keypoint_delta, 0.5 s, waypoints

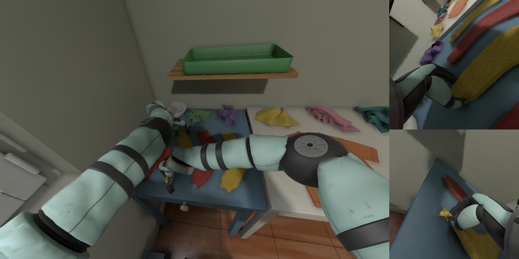R -146 505 263, 0 100 0, -83 0 55, 0, tips 15 36 102, 18 50 105, 4 48 105. L -107 506 514, 0 100 0, -96 0 -29, 44, tips 12 -12 104, 18 -67 105, 3 -69 105. Base. Head 17 29. Camera 1258, -5 68 73, 100 8 0

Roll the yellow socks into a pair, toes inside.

R500500501496501501504501496t502524487i499479491m500492496 L500502500526501507475500492t501486499i500510499m500508500 B500500500
